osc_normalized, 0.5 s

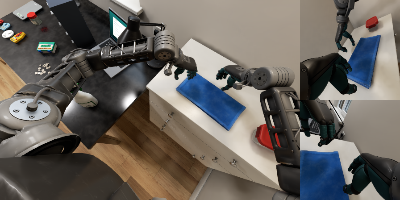R 648 19 277, -2 -3 -100, 61 80 -4, 44, tips 15 17 124, 21 76 125, 4 77 125, -13 76 121. L 535 164 284, 2 -1 -100, -80 61 -3, 43, tips 15 -18 124, 21 -76 126, 4 -76 125, -13 -77 122. Base. Head 47 69. Camera 198 41 807, 25 26 -93, 73 -69 0

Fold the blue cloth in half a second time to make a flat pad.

[-0.074, 0.668, -0.140, -0.020, 0.026, 0.298, 0.07, 0.000, 0.000, 0.000, 0.000, 0.000, 0.000, 0.000, 0.000, 0.000, 0.000, 0.000, 0.000, -0.015, -0.164, -0.157, -0.009, -0.011, -0.087, 0.11, 0.000, 0.000, 0.000, 0.000, 0.000, 0.000, 0.000, 0.000, 0.000, 0.000, 0.000, 0.000, 0.000, 0.000, 0.000, 0.000, 0.000]
